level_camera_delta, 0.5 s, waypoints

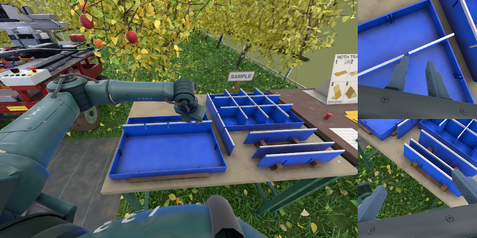R 485 235 101, -43 65 63, 59 -33 74, 110. L 65 362 412, 24 88 40, 86 0 -52, 30. Base. Camera 481, 0 65 76, 100 0 0

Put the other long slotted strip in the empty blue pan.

R500500500 L646514490502429500500 B500500500
